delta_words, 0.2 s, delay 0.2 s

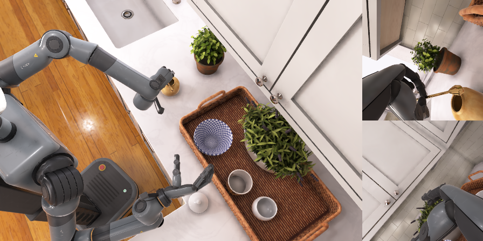R 48 860 216, 32 -10 94, 93 -14 -34, 96, tips 17 -13 122, 29 106 124, 6 107 125, -18 107 121. L -66 1004 651, -9 76 64, -70 41 -58, 0, tips 18 -36 107, 24 -50 109, 6 -45 64, -14 -43 56. Camera 1172, 1 92 40, 100 -1 0

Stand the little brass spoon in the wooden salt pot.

R right 0 L right 12 up 8 away 38 tipaway 7 cw 13 tipleft 9t502494497i500506496m500500501r500500501
